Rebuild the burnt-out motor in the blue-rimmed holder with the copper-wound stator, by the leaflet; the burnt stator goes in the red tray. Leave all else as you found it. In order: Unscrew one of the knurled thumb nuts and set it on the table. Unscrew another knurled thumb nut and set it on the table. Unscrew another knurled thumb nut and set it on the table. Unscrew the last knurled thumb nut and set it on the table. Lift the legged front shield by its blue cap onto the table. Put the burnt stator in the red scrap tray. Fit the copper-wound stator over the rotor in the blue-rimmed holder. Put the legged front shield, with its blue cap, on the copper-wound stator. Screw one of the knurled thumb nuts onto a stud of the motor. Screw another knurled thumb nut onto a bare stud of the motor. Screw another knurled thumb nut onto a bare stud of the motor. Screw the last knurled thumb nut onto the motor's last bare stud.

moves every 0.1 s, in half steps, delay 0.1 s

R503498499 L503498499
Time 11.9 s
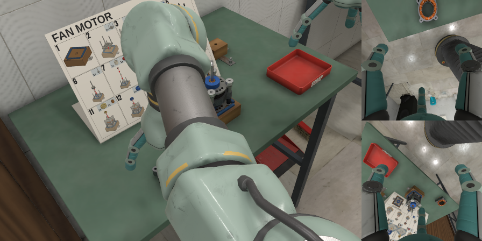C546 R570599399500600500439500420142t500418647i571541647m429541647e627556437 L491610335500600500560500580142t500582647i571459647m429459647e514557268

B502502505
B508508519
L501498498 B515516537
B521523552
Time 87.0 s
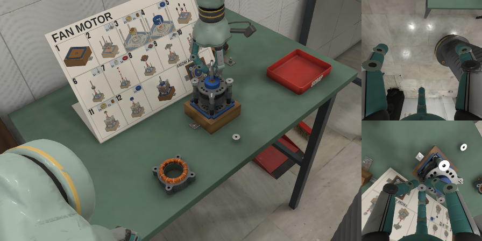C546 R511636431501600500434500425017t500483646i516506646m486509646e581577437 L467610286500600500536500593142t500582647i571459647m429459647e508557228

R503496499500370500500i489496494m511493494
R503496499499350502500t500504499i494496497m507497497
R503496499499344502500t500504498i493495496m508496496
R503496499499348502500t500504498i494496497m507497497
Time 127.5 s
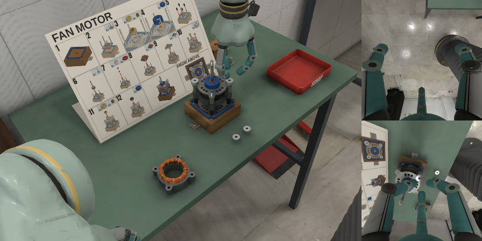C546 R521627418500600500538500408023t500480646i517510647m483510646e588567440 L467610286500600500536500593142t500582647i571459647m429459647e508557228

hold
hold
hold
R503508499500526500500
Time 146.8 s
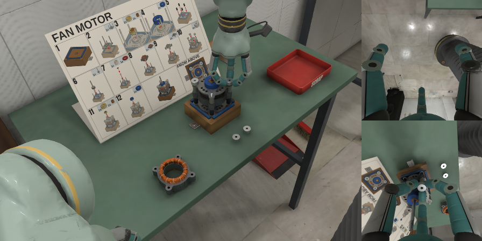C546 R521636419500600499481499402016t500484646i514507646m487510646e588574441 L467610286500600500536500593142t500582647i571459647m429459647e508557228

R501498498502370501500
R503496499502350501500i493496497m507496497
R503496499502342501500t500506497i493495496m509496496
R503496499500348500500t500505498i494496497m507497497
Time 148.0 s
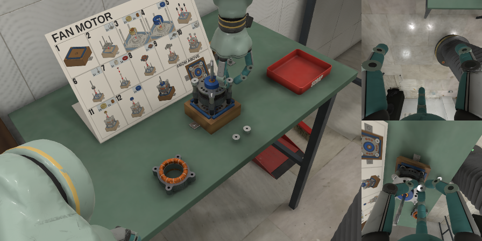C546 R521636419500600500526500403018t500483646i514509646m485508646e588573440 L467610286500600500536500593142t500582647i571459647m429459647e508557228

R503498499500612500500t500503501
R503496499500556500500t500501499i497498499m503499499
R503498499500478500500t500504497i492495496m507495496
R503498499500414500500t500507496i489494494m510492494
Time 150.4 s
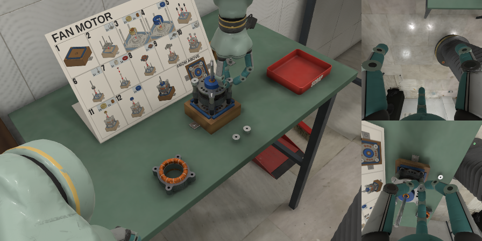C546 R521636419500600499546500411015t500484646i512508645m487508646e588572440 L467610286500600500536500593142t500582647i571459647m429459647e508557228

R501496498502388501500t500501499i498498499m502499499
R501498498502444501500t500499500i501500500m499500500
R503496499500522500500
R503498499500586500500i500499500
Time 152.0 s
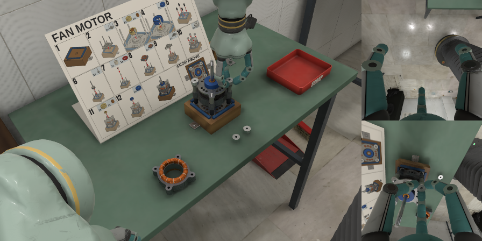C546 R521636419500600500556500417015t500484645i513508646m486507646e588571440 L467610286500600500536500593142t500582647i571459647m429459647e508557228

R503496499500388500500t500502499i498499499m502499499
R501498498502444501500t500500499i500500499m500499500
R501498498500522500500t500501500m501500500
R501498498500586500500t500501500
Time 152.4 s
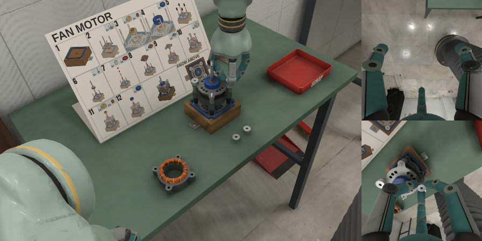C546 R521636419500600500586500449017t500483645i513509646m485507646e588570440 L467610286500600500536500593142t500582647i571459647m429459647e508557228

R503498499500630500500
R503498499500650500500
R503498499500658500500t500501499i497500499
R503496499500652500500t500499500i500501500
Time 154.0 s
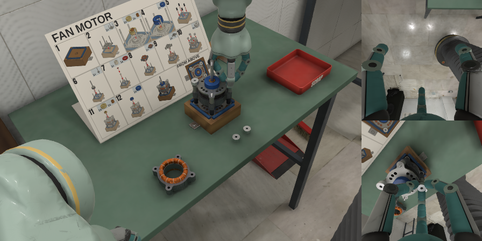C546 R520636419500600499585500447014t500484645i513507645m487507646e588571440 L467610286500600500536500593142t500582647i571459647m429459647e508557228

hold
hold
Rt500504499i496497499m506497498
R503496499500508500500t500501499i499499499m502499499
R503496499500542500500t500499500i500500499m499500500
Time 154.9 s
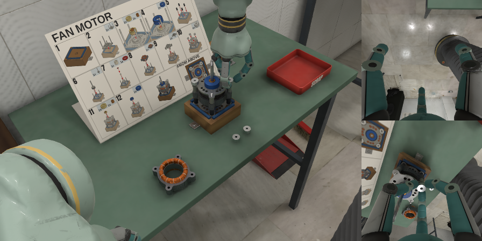C546 R521636419500600499545500411017t500483646i515507645m486509647e588572440 L467610286500600500536500593142t500582647i571459647m429459647e508557228

R503498499500650500500t500502499i496499499m505496497
R503498499500610500500t500506497i492496496m510494495
R503496499500556500500t500507497i490495495m511493494
R503496499500478500500t500505498i493497496m508494495
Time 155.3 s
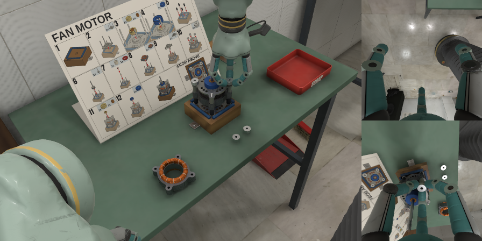C546 R521636419500600500482500402015t500485645i514507645m488509646e588575441 L467610286500600500536500593142t500582647i571459647m429459647e508557228

R503496499500414500500t500503499i494498498m505495497
R503496499500370500500
R501496498502350501500i495498498m507496497
R501496498502342501500t500504498i494497497m509496496
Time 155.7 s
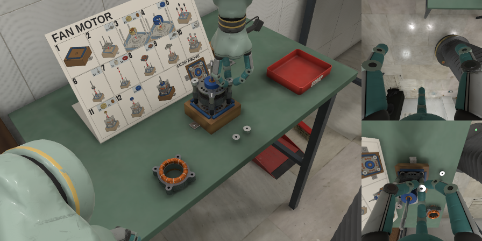C546 R521636419500600499526499404015t500484645i513508645m486507646e588573440 L467610286500600500536500593142t500582647i571459647m429459647e508557228

R501496498502348501500i495497497m507497496
R501496498500388500500t500501499i498499499m502499499
R501496498500444500500t500499500i501500500m499500500
R503496499500522500500
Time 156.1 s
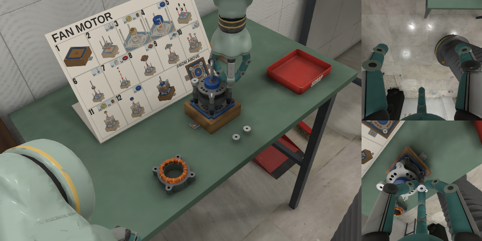C546 R521636419500600500585500447016t500484645i514508645m486508646e588570440 L467610286500600500536500593142t500582647i571459647m429459647e508557228

R503496499500586500500
R503498499500630500500t500501500i499500500e496512500
R503498499500650500500
R503498499500658500500m501499500
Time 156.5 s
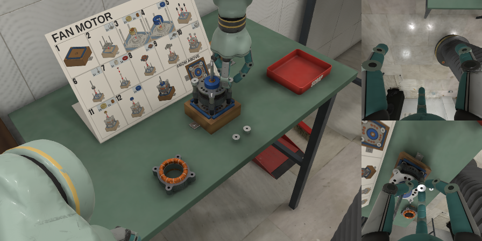C546 R520636419500600500546500411018t500483646i515508646m485508646e588572440 L467610286500600500536500593142t500582647i571459647m429459647e508557228

R503498499500652500500t500498501i498499501m499500500
R503498499500612500500t500500501i499500500m502499499
R503498499500556500500t500504499i494497497m506496497
R501498498500478500500t500508496i490494494m511493494
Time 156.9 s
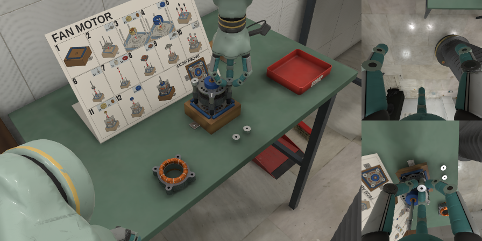C546 R521636419500600500484500401018t500483646i514508646m486509646e588574440 L467610286500600500536500593142t500582647i571459647m429459647e508557228

R503498499500414500500t500508496i490494494m511492494
R503496499500370500500t500505497i492496496m509494495
R502496501499350502500t500504498i495496497m507496497
R502496501499342502500i494495497m508496496
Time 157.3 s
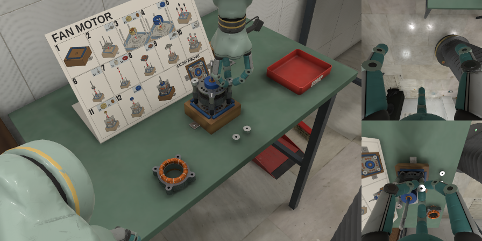C546 R521636419500600500536500407015t500484645i512508645m487508645e588572440 L467610286500600500536500593142t500582647i571459647m429459647e508557228

R500496500499348502500i495496497m507497497
R501496498502388501500t500501499i498499499m502499499
R501496498502444501500t500499500i500501500m499500500
R503496499500522500500t500499500i500499500m500499500
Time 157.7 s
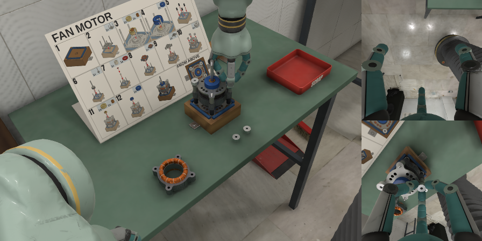C546 R521636419500600500585500447016t500484645i513509645m486508646e588570440 L467610286500600500536500593142t500582647i571459647m429459647e508557228

R503498499500586500500t500501500i499499500m501500500
R503498499500630500500t500501500
R503498499500650500500
R503498499500658500500i498499499
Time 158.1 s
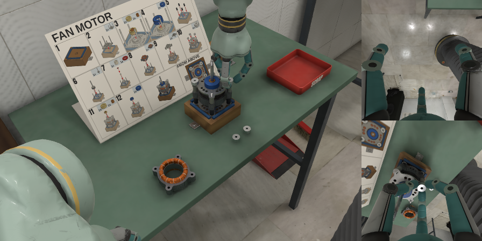C546 R520636419500600500555500417017t500483646i514509646m486509646e588571440 L467610286500600500536500593142t500582647i571459647m429459647e508557228

R501498498500652500500t500499501i499499500e494514498
R501498498500612500500t500503499i495497497m505496497
R501498498500556500500t500507497i491494495m509493495
R503498499500478500500t500508496i489494494m511492494
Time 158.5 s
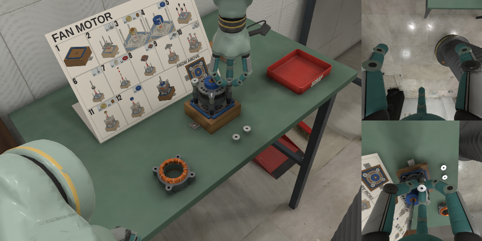C546 R521636419500600500484500401016t500484646i514507646m487509646e588574440 L467610286500600500536500593142t500582647i571459647m429459647e508557228

R503496499500414500500t500506497i491496496m508494496
R503496499500370500500
R503496499500350500500t500504499i493496497m507496497
R503496499500342500500t500505498i493495496m509496496
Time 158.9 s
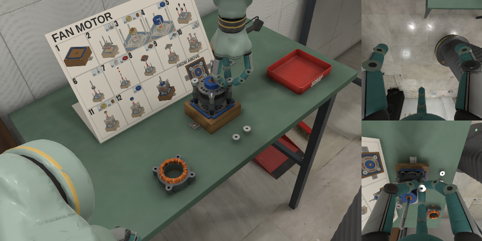C546 R521636419500600500526500404015t500484645i512508645m486508646e588572440 L467610286500600500536500593142t500582647i571459647m429459647e508557228

R503496499500348500500t500504498i494496497m507497497
R503496499500388500500t500502499i498499499m503499499
R501496498500444500500t500499500i501500500m499500500
R501496498500522500500
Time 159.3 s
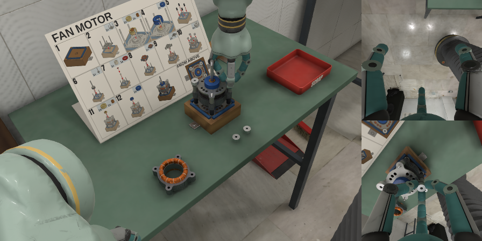C546 R521636419500600500585500447016t500484646i513508646m486508646e588570440 L467610286500600500536500593142t500582647i571459647m429459647e508557228

R503498499500588500500
R503498499500630500500t500501500
R503498499500650500500m501500500
R503498499500656500500t500501499i498500499
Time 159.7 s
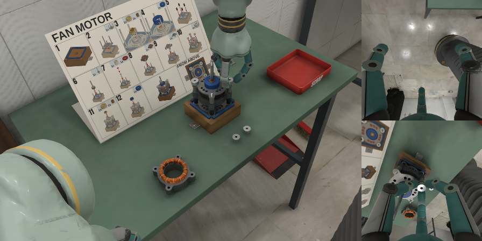C546 R521636419500600500546500411018t500483646i515508646m485509646e588572440 L467610286500600500536500593142t500582647i571459647m429459647e508557228

R503498499500652500500t500503501i501501501m499501501
R501498498500612500500t500501500i499499500m502498499
R503498499500556500500t500504498i494496497m507495496
R501498498500478500500t500508496i489494494m511493494
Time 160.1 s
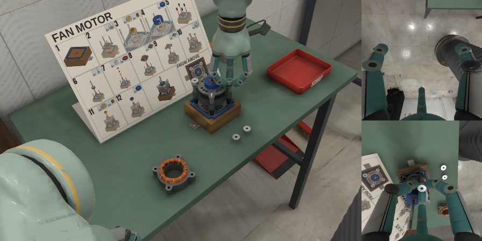C546 R521636419500600500484500401017t500484647i515508646m486509646e588574441 L467610286500600500536500593142t500582647i571459647m429459647e508557228

R503498499500414500500t500508496i488495494m510493495
R501496498500370500500t500505498i493497497m506495497
R501496498502350501500m506496497
R501496498501342503500i493495496m508496496
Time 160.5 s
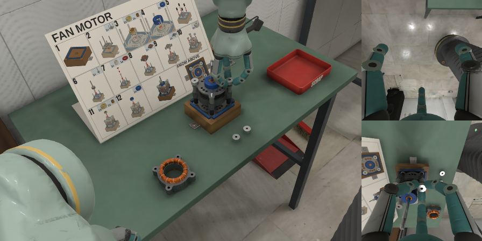C546 R521636419500600500526499404015t500485646i513508646m486508646e588573440 L467610286500600500536500593142t500582647i571459647m429459647e508557228

R501496498499348502500i494496497m507497497
R503496499500388500500t500502499i498499499m502499499
R503496499500444500500t500499500i501501500m499500500
R504496498500522500500m499500500
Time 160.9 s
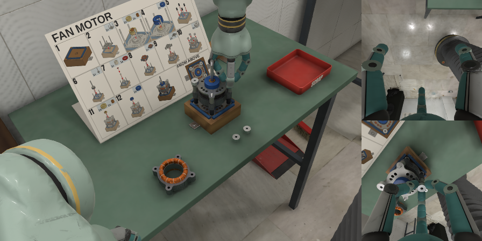C546 R520636419500600500585500447016t500484646i513508646m486508646e588570440 L467610286500600500536500593142t500582647i571459647m429459647e508557228

R504498498500586500500
R503498499500630500500e496512500
R503498499500650500500
R501498498500658500500
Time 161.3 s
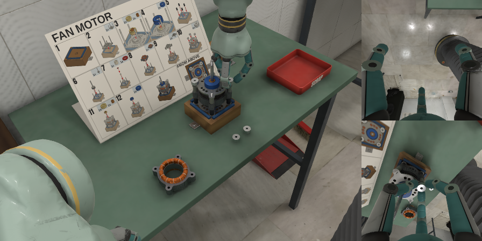C546 R521636419500600500546500411018t500483646i514509646m485508646e588572440 L467610286500600500536500593142t500582647i571459647m429459647e508557228

R501498498500652500500t500503501i498499501m499501501
R503498499500612500500t500499501i498498501
R503498499500556500500t500501499i499499499m502500499
R503498499500478500500t500504497i494497496m506495497
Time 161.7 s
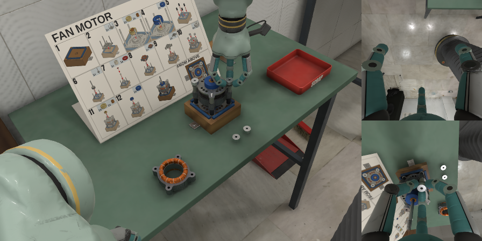C546 R521636419500600500484500401018t500483647i514508647m485510647e588574441 L467610286500600500536500593142t500582647i571459647m429459647e508557228

R500498500500414500500t500508496i490495494m510492494
R500496500500370500500t500505498i493496497m507495497
R500496500500350500500i495496497m507497497
R501496498502350501500t500505498i493495496m508496496
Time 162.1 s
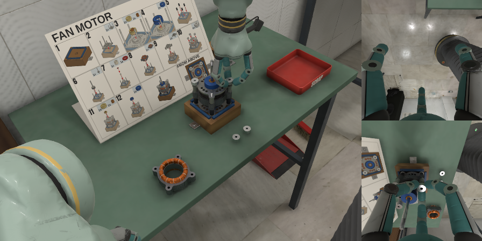C546 R521636419500600499526499404015t500485646i513508646m486508646e588573440 L467610286500600500536500593142t500582647i571459647m429459647e508557228

R501496498502362501500t500507497i492494495m509495495
R501496498500402500500i491493495m511494495
R501496498500444500500m510495495
Rt500506497i492495496m508496496
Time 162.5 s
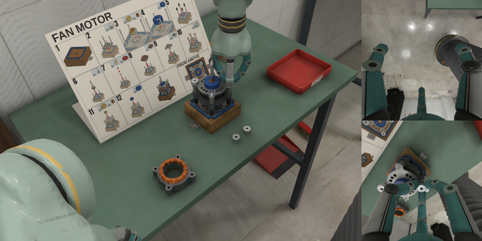C546 R521636419500600500582500442014t500485646i513507645m487509646e588570440 L467610286500600500536500593142t500582647i571459647m429459647e508557228

Rt500504498i494496497m506497497
Rt500505498m507496497
Rt500504498m506496497
Rt500503499i495497498m505497498
Rt500501499i498499499m502499499
R503496499500506500500t500499500i501500500m499500500
R503496499500542500500
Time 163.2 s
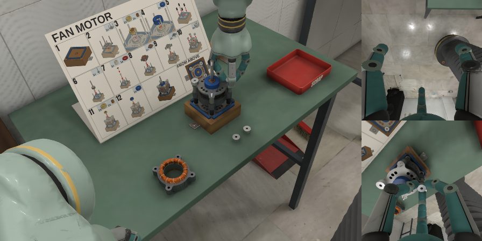C546 R520636419500600500585500447016t500484646i514508646m487509646e588570440 L467610286500600500536500593142t500582647i571459647m429459647e508557228

R503498499500582500500
R503498499500620500500
R503498499500642500500
R503498499500654500500
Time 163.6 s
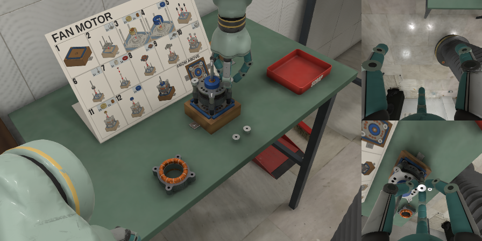C546 R520636419500600500562500422018t500483646i515508646m486510646e588571440 L467610286500600500536500593142t500582647i571459647m429459647e508557228

R503498499500650500500t500499501i497499501m502497501e497516501
R501498498500610500500t500499500i499501500m500499500
R501498498500556500500t500503498i495498497m504496497
R501498498500478500500t500508496i491495494m509494494
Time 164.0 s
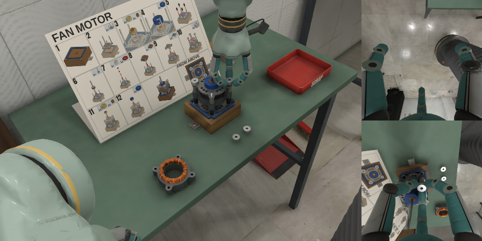C546 R521636419500600500489500401018t500482646i514508647m486509647e588574440 L467610286500600500536500593142t500582647i571459647m429459647e508557228

R503498499500414500500t500506498i493496496m507494496
R503496499500370500500
R503496499500350500500m507497497
R503496499499342502500t500505498i493495497m509496496
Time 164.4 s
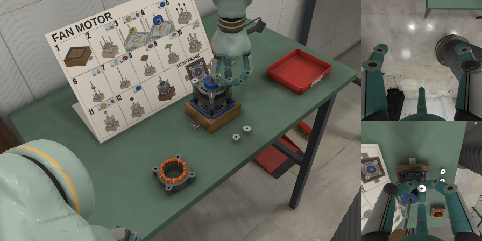C546 R521636419500600500527500404015t500484646i513508645m486508646e588572440 L467610286500600500536500593142t500582647i571459647m429459647e508557228

R503496499499348502500t500505498i494496497m507497497
R503496499499388502500t500501499i498499499m502499499
R503496499502444501500t500499500i501500500m499500500
R503496499500522500500
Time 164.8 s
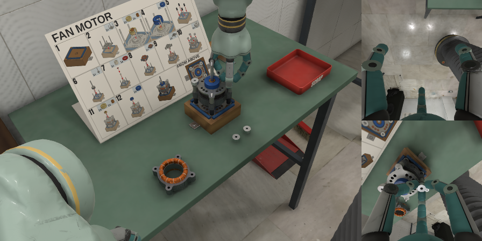C546 R521636419500600499585500447016t500484646i513508646m486508646e588570440 L467610286500600500536500593142t500582647i571459647m429459647e508557228

R501496498500588500500
R503498499500632500500
R503498499500650500500
R503498499500656500500t500501500i498500499
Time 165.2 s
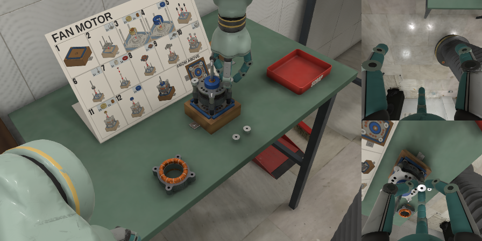C546 R521636419500600500555500416018t500483646i515508646m485508646e588572440 L467610286500600500536500593142t500582647i571459647m429459647e508557228

R501498498500650500500t500502501i501501501m499501501
R501498498500612500500t500503501
R503498499500556500500t500501499i499499499m502499499
R503498499500478500500t500504497i493496496m507495496
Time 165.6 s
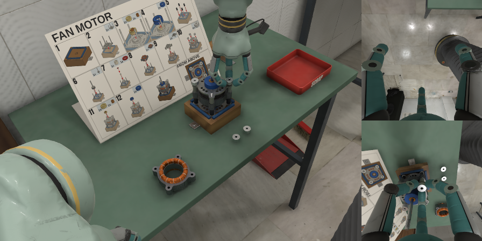C546 R520636419500600500489500401019t500484647i515509647m485510647e588574441 L467610286500600500536500593142t500582647i571459647m429459647e508557228

R503498499500414500500t500508495i489494494m510492494
R501496498500370500500t500506497i491495496m508494496
R501496498500350500500t500504498i494496497m507496497e491476492
R501496498500342500500t500505498i494496497m508496496
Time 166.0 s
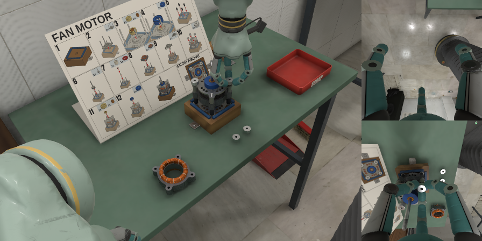C546 R521636419500600500527500404015t500485645i513507645m487508645e588572440 L467610286500600500536500593142t500582647i571459647m429459647e508557228

R501496498500348500500t500504498i495496497m507497497
R501496498500388500500t500502499i498499499m502499499
R503496499502444501500t500500499i500501500m499500500
R503496499500522500500t500500499
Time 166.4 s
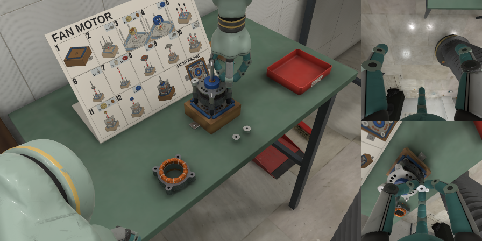C546 R520636419500600500582499443015t500484646i514507645m487508645e588570440 L467610286500600500536500593142t500582647i571459647m429459647e508557228

R503496499500588500500t500501500
R504498498500632500500t500501500
R504498498500650500500
R503498499500656500500m501499500
